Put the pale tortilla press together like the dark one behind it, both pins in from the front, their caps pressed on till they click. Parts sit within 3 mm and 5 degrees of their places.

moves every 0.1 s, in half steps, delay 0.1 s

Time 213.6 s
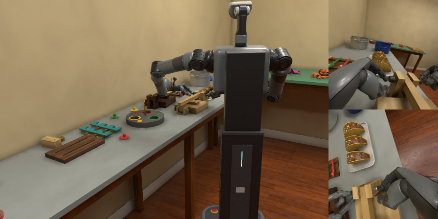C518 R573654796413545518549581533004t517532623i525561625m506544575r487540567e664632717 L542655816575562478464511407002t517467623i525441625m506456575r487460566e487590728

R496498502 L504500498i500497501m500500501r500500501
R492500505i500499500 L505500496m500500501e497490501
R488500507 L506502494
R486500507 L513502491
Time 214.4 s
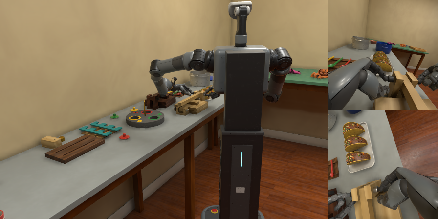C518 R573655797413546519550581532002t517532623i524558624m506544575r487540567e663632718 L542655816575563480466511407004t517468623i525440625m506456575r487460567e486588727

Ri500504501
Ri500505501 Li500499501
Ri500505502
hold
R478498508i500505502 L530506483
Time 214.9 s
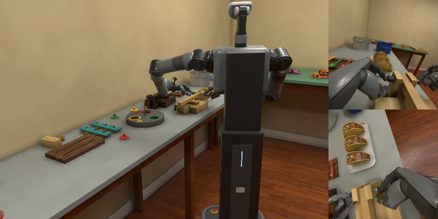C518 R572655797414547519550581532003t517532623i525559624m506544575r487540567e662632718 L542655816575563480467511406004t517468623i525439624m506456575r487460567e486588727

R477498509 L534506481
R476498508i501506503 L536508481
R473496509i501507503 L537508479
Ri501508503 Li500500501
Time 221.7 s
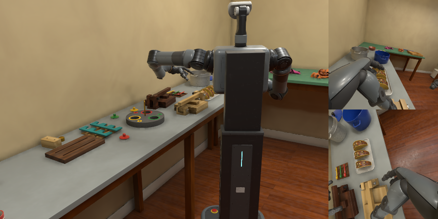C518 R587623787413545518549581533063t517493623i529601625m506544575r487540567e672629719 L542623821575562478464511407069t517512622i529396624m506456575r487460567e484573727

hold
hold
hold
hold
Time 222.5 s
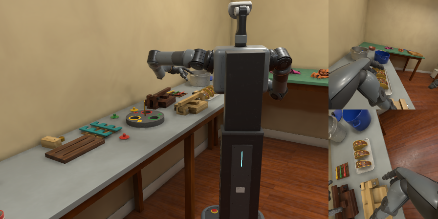C518 R587623787413545518549581533070t517487622i529604624m506544575r487540567e672629719 L541623821575562478464511407071t517513622i529395624m506456575r487460567e483573727

hold
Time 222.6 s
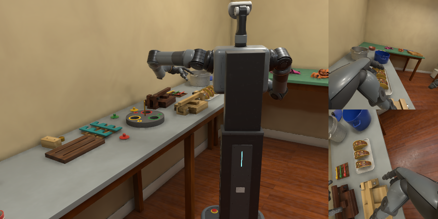C518 R587623787413545518549581533070t517487622i529604624m506544575r487540567e672629719 L541623821575562478464511407071t517513622i529395624m506456575r487460567e483573727

hold
hold
hold
hold
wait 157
done
